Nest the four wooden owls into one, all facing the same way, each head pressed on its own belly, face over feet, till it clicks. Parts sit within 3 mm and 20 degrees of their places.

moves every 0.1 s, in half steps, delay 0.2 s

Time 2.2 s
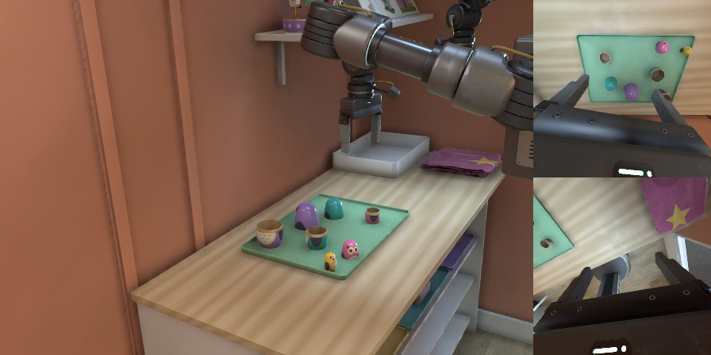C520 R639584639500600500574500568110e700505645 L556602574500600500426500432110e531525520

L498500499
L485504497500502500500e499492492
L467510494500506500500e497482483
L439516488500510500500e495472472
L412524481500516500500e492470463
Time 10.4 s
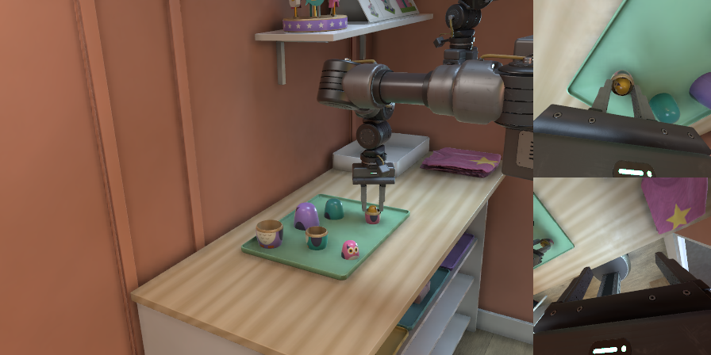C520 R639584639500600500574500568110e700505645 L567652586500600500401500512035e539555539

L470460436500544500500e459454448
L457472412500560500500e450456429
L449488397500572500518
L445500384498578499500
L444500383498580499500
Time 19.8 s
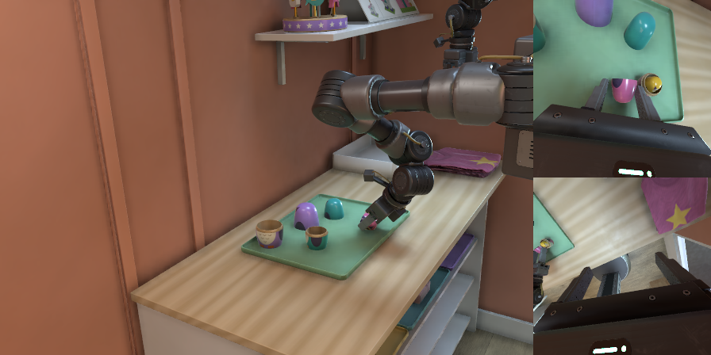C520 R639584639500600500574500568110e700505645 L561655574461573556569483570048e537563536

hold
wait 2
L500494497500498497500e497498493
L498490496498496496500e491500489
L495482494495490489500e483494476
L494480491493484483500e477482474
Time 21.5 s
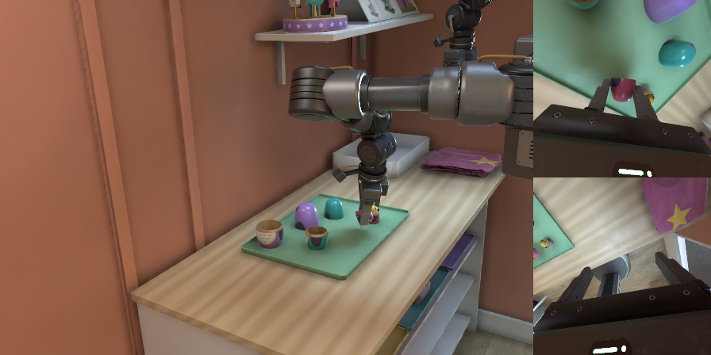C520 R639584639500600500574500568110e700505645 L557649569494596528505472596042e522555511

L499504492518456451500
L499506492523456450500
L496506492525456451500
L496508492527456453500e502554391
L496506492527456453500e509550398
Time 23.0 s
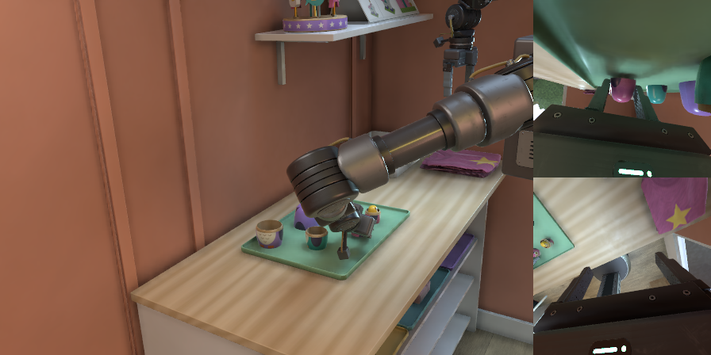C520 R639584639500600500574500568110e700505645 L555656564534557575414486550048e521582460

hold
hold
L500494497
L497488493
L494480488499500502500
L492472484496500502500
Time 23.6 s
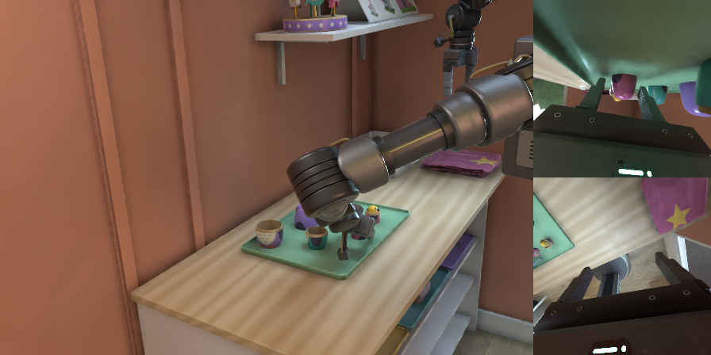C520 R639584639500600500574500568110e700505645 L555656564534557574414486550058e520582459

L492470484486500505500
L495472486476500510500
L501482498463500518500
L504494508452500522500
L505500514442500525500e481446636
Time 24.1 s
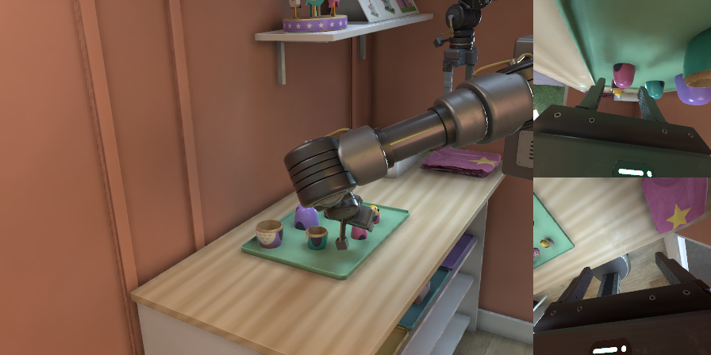C520 R639584639500600500574500568110e700505645 L553649560531567567415488551058e518574460

L505502514439500527500e491438666
L503500512440500528500e510434682
L503498512441500527500
L503498510448500524500
L503496507456500520500
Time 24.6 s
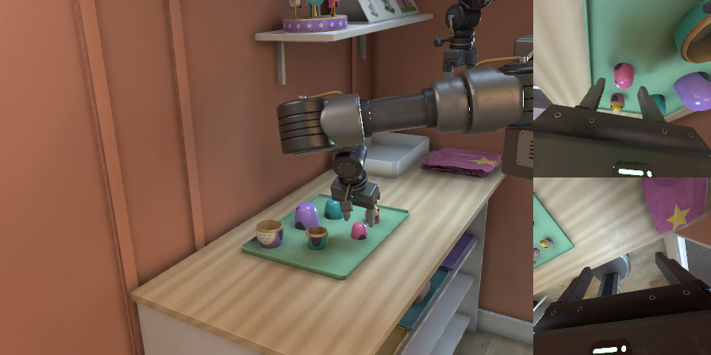C520 R639584639500600500574500568110e700505645 L554649563515593533417494555058e516563489

L502498504471500513500
L502498501481500509500
hold
L502498501
hold
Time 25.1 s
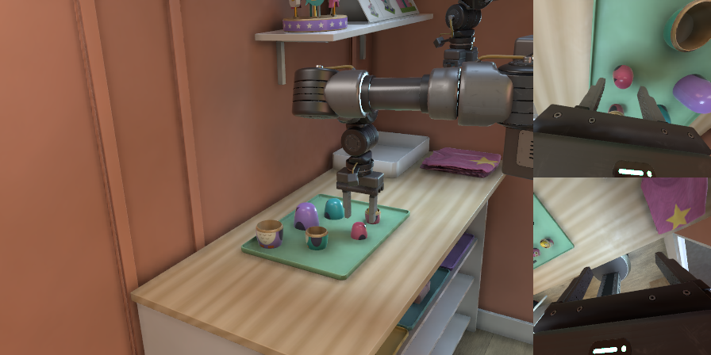C520 R639584640500600500574500568110e700505645 L554649564500600501417500556058e525555518

hold
hold
L498516499500500500496
L497530498
L495542496
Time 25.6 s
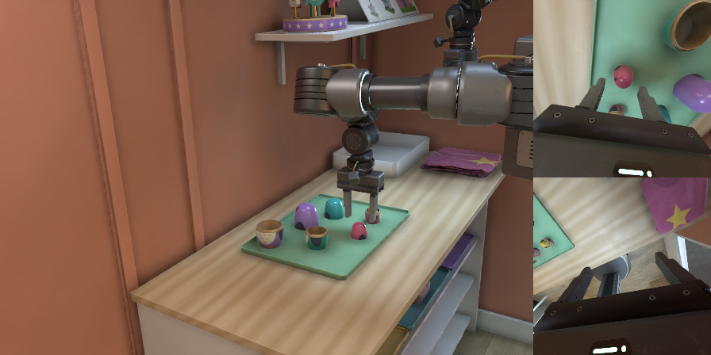C520 R639584639500600500574500568110e700505645 L555648565500600500417500556058e525555518

L497544498
L498532499
L500514500
L500502500
hold
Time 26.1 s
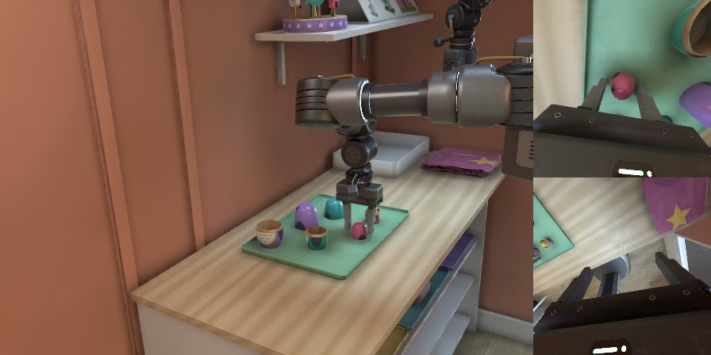C520 R639584639500600500574500568110e700505645 L554657564500600500417500556054e525561518

L500500500500500500475
hold
L500500500
hold
hold
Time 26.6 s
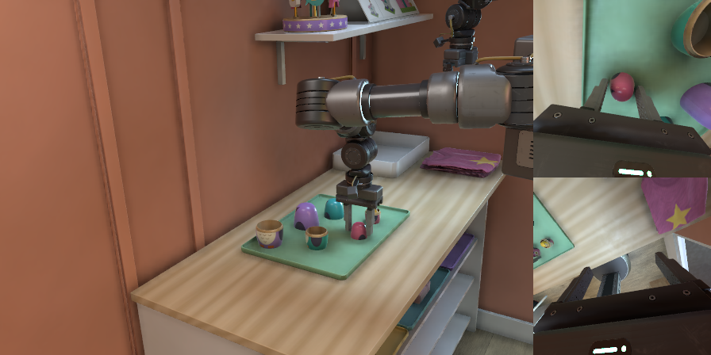C520 R639584639500600500574500568110e700505645 L554658564500600500417500556041e525561518

hold
L502484501
L504464508500504500500
L516436526500510500500e510450527
Re502500501 L529420545500518500500e525424548
L543428570500526500500e546422573
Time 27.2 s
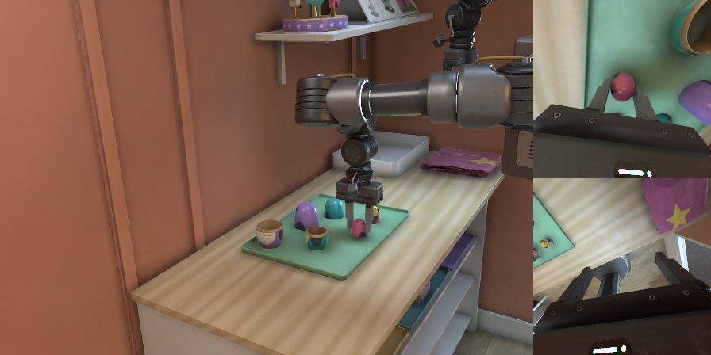C520 R639584639500600500574500568110e700505645 L554653565500600500418500557041e526557520

L551452583499532502500
L548482581500530500500
L536504563500522500500
L520516537500514500500
L510516517
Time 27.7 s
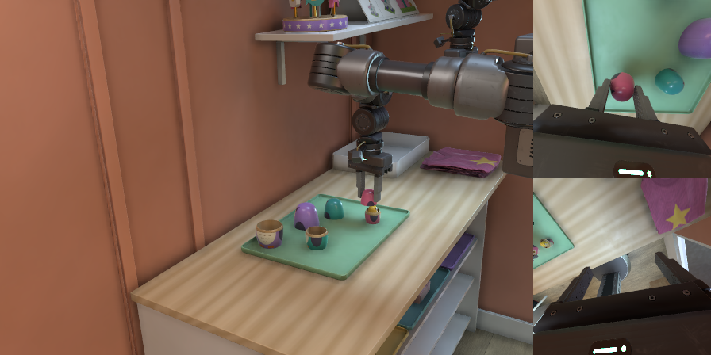C520 R640584640500600500574500568110e700505645 L565641583500600500433500574041e538546537

hold
hold
hold
L500508500
L501516498
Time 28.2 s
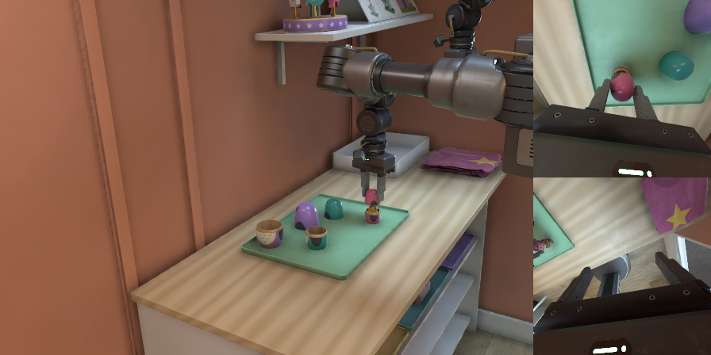C520 R639584639500600500574500568110e700505645 L567643586500600500436500577041e540548539

L501522498
L501522498
L500520500
L500518500
L498514499500502500500
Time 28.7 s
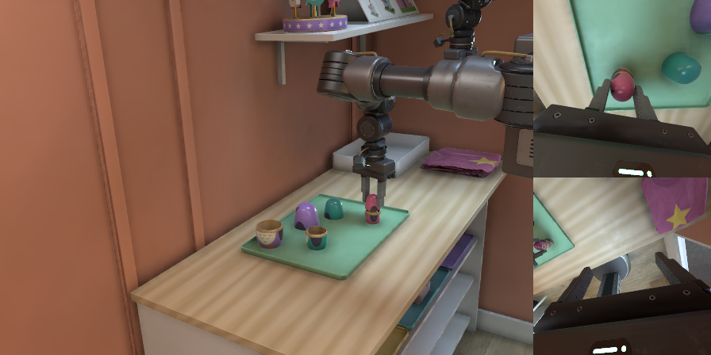C520 R639584639500600500574500568110e700505645 L567648586500600500436500577041e540552540

L500514497
L498514499
L500518500
L500524500
L498528499
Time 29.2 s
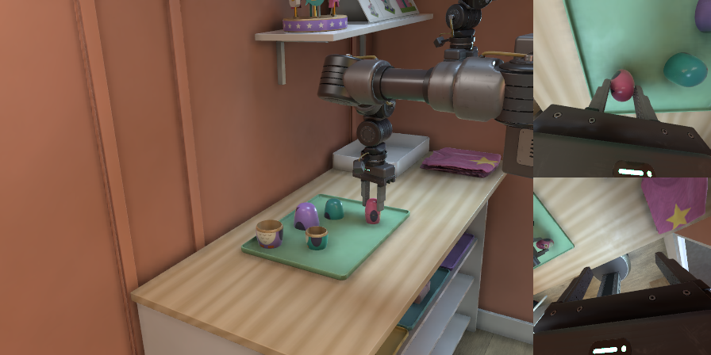C520 R640584639500600500574500568110e700505645 L567651586500600500437500578041e540553540

L498530499
L498524499498500499490
L500510497500498500490
L500500497500498500490
L498490499500500500490
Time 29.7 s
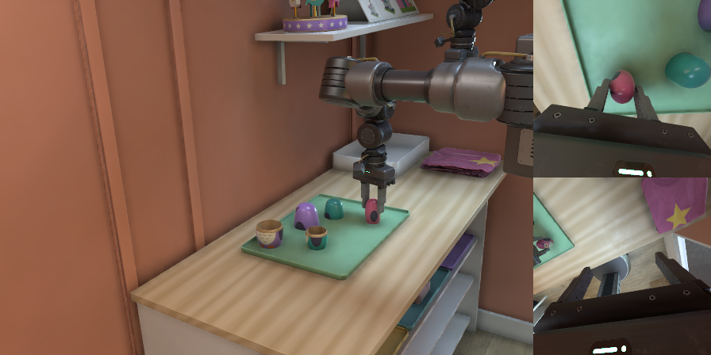C520 R640584639500600500574500568110e700505645 L567652586499600500437500578043e541555540

L498480499
L501478498
L501484498e497484500
Le499488502
hold
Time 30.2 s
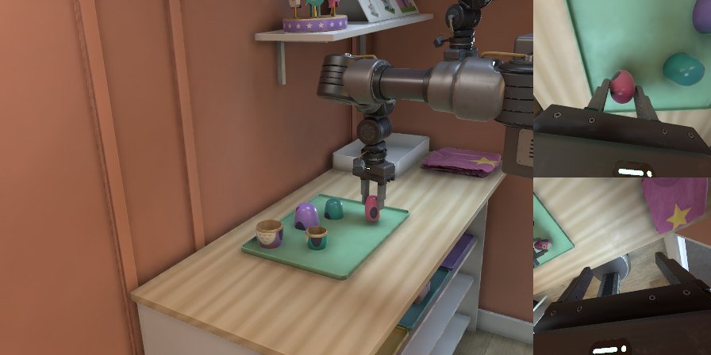C520 R639584639500600500574500568110e700505645 L567649586499600500437500578043e540552539

hold
hold
hold
L498484496500508500500
L492468494498520499500
L482442487500538500500
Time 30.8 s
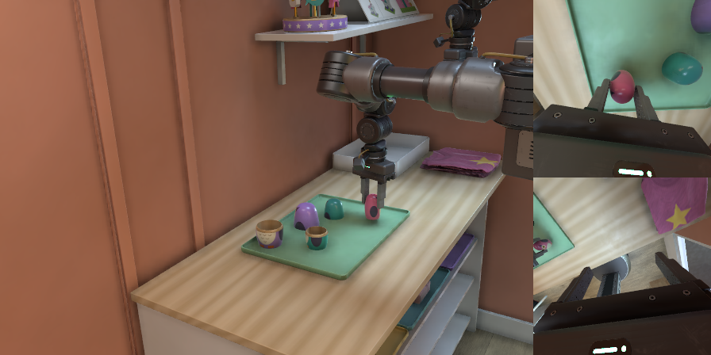C520 R639584639500600500574500568110e700505645 L567648586499600500437500578043e540551539

L474430479500556500500
L464438472500576500500
L459462468498590499500e478450462
L454484465498598499500e478462462
L454494465500600500500e480470463
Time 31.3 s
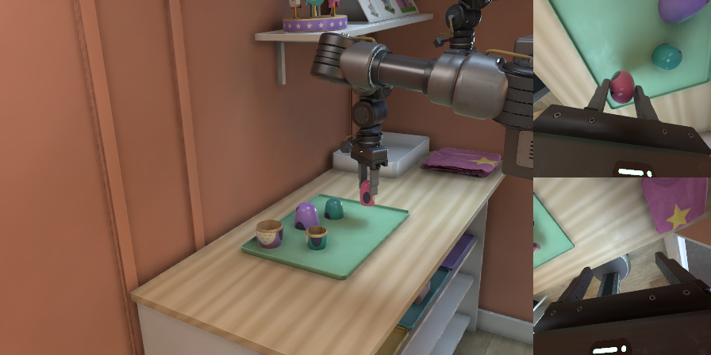C520 R639584639500600500574500568110e700505645 L561635581500600500478500598043e535538532

L454498465500600500500e480476463
L454500465500600500500e481478464
L456498466500600500500
L456500466500602500500
L454500465500600500500e479492458
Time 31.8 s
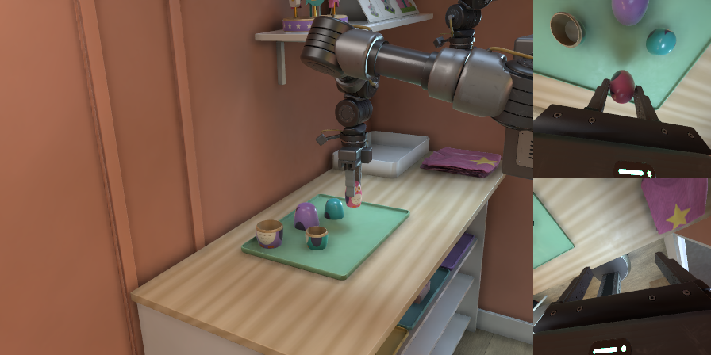C520 R639584639500600500574500568110e700505645 L549633573500600500560500580043e530531523

L454500465500600500500e477500456
L452500463500600500500e477500454
L454500465500602500500e477508456
L454500465500602500500e475512450
L456500466500600500500e480508456
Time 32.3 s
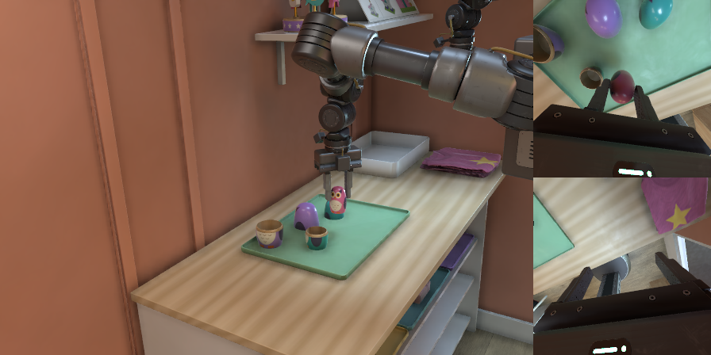C520 R639584639500600500574500568110e700505645 L539633565500600500599500514043e526530514

L457502467500594500500e482510457
L461506469500588500500e484514461
L469516475500572500500e489514475
L477522484500552500500e494512488
L487522491500530500500
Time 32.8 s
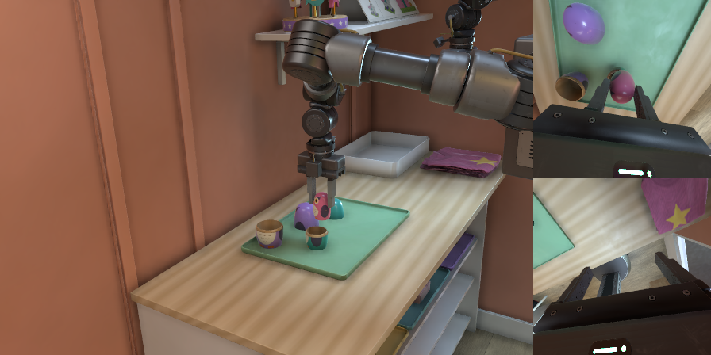C520 R639584639500600500574500568110e700505645 L527634555500600500573500432043e520534502

L494516495500514500500
hold
L500502500500502500500
hold
hold
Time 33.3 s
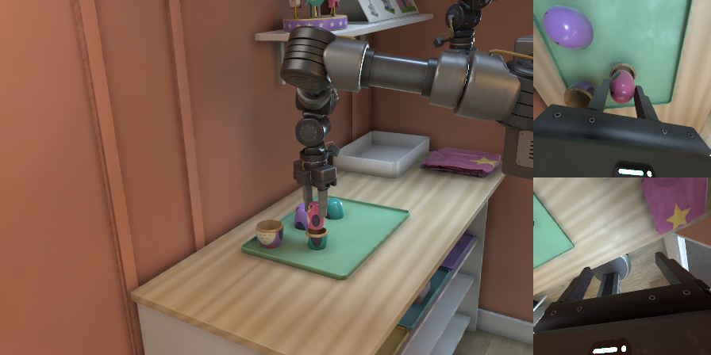C520 R639584639500600500574500568110e700505645 L525638554500600500558500419043e520536502

L501510498
L502520497e495522496
L502532497e492542494
L501538498
L500540497
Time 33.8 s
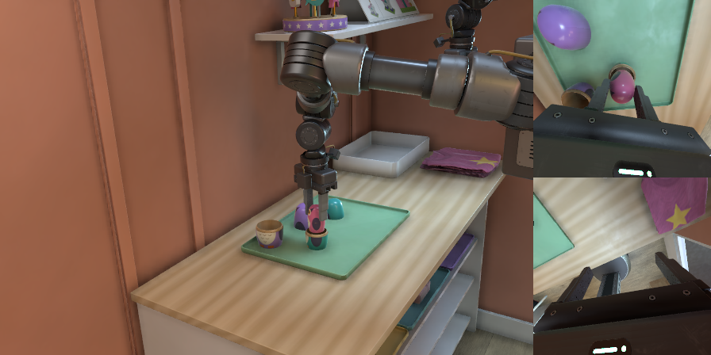C520 R639584639500600500574500568110e700505645 L525641553501600500558500418043e520538502

L500536500
L502526501
L502518501
L500510500
L501506498500500500512
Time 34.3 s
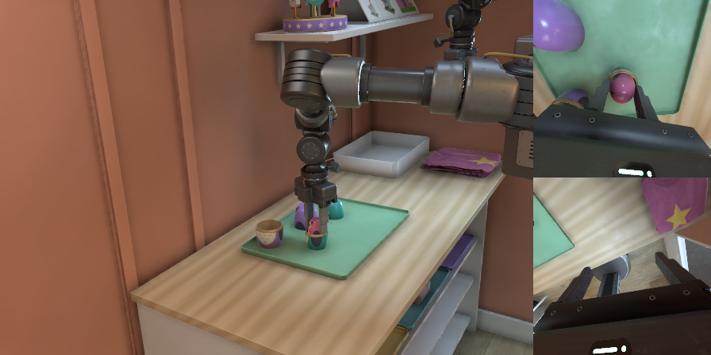C520 R639584639500600500574500568110e700505645 L525650553500600500558500418043e519546503

hold
hold
L500506497500500500500
L498506499
hold
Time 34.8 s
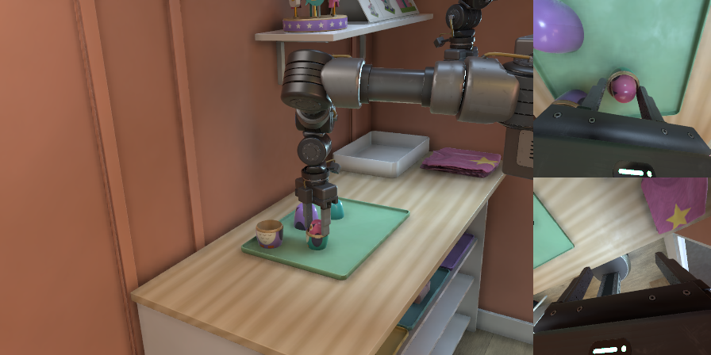C520 R639584639500600500574500568110e700505645 L525650553500600500558500418055e519546503

hold
L500492503
L503476507
L509456526
L517448544
L526462573
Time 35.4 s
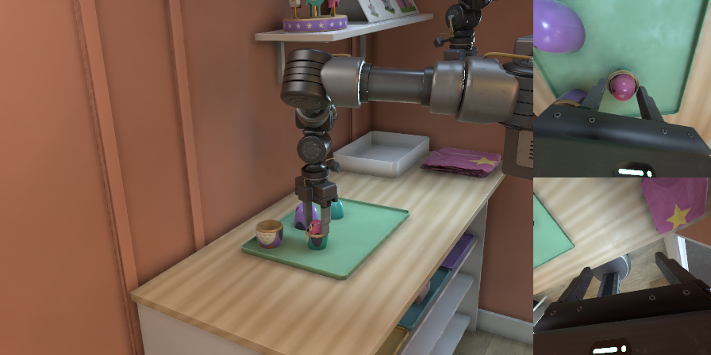C520 R639584639500600500574500568110e700505645 L525648554500600500558500418055e519545503

L534484596500498500514
L540496615
L543500622500496500500
L544502620
L541506608
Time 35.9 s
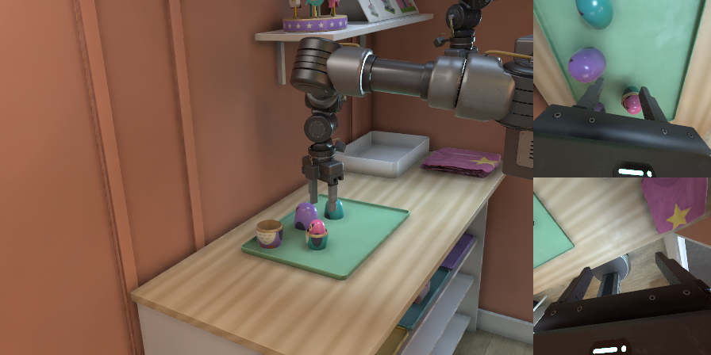C520 R639584639500600500574500568110e700505645 L533641576500600500559500419069e529543525

L531514587
L522522562502498501500
L512522538
L506518516
hold
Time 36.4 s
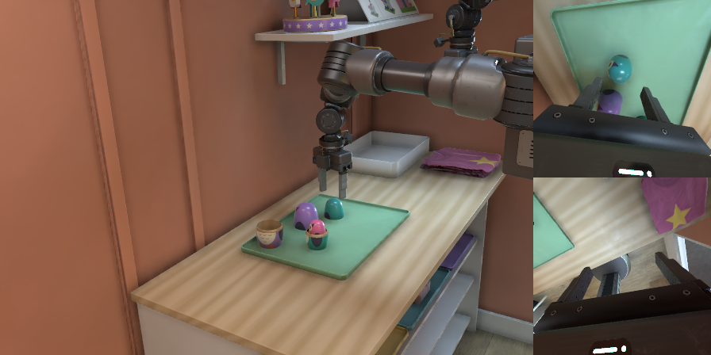C520 R639584640500600500574500568110e700505645 L541644598500600500560500420069e543549543

L500504500
hold
hold
hold
L500510497
L500520497
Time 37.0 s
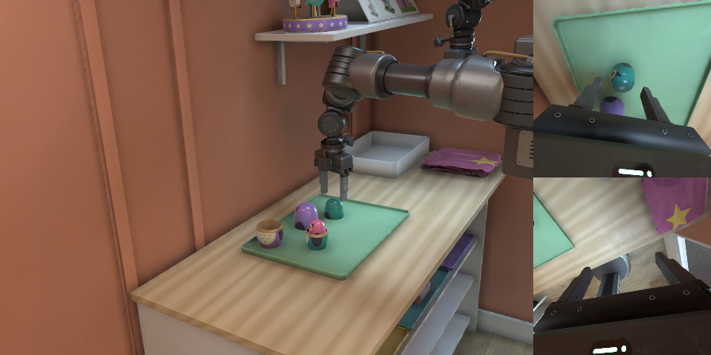C520 R639584639500600500574500568110e700505645 L542646600500600500560500420069e544550544

L500534497
L500542500
L501544498
L501538498
L498524499500500500500
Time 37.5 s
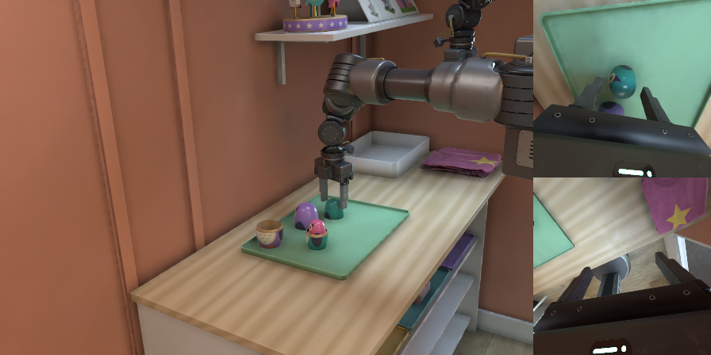C520 R639584639500600500574500568110e700505645 L542654599500600500560500420069e545556544

L498512499
L500504500
hold
L500500500500500500474
hold
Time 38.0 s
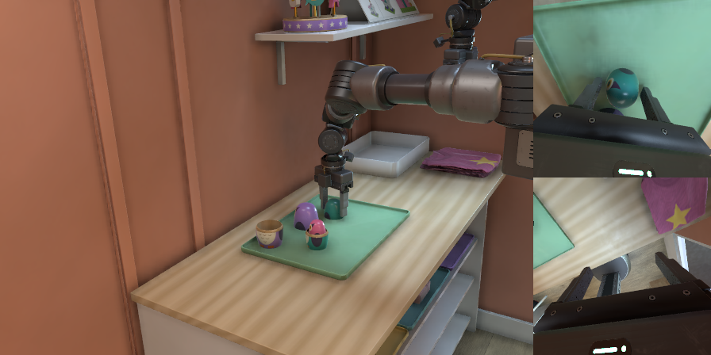C520 R639584639500600500574500568110e700505645 L542658599500600500560500420069e546558545

hold
hold
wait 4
L500484497
L497466493500496500500
L490436476500486500500
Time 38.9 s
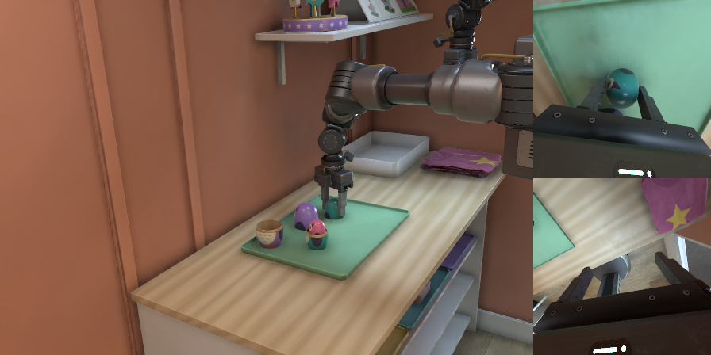C520 R639584639500600500574500568110e700505645 L541658599500600500560500420055e546558545

L484414454500476500500
L474402427500462500500
L466410404498450499500e428436401
L459436386500440497500e431452391
L456464380498436499500e433474381
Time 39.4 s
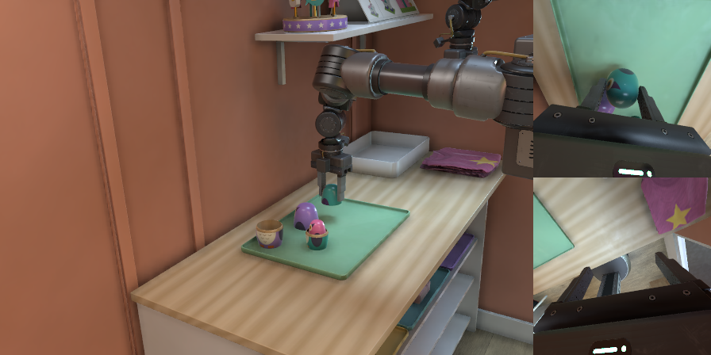C520 R639584640500600500574500568110e700505645 L538642591499600501572501431055e536546535

L458488381498436499500
L461502390498442499500
L469514413500454500500
L478524435500466500500
L488524462498480499500
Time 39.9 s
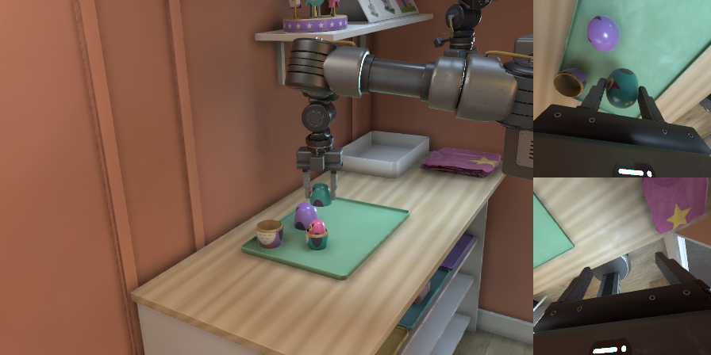C520 R639584639500600500574500568110e700505645 L527633561500600501598500480055e519542503

L494518484498490499500
L498508496
hold
hold
hold
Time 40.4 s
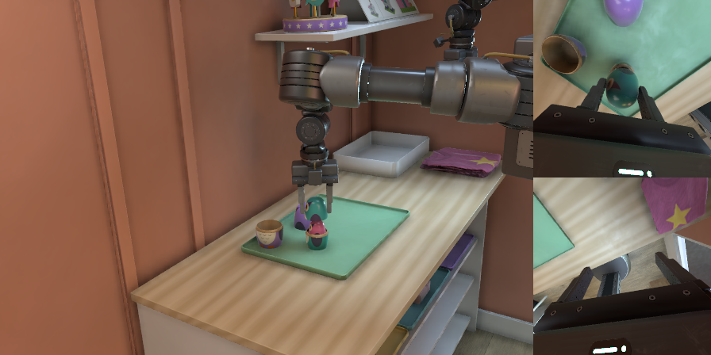C520 R639584640500600500574500568110e700505645 L525638554500600500600500493055e518544498

L501512498
L501526498
L502540497
L502542497
L501534496
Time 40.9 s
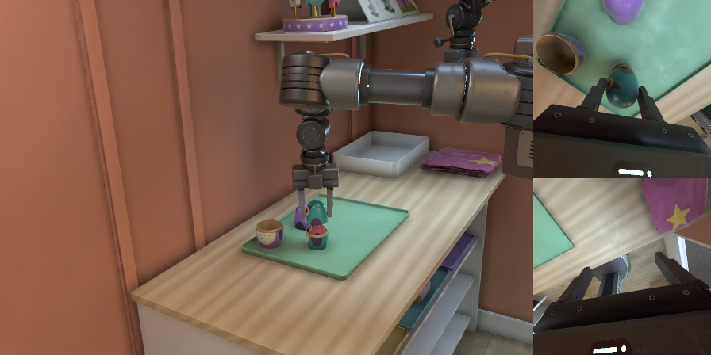C520 R639584639500600500574500568110e700505645 L525642553500600500600500492055e518547499

L500522500
L500514500
L500512500
L500514500
L500516500
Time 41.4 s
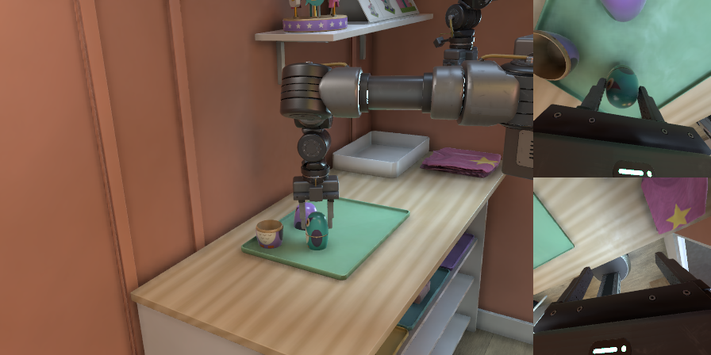C520 R639584639500600500574500568110e700505645 L525648553500600500600500492055e518551499

L500524500
L500528500500500500500
L501528498
L500524497498500499490
L500512497498500499490
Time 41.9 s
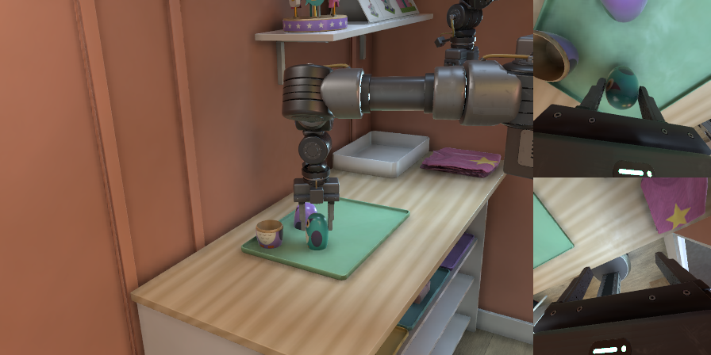C520 R640584639500600500574500568110e700505645 L525649553499600501600501493057e518552500

L500500497498500499490
L500490497
L501480498
L503478500
L503484500
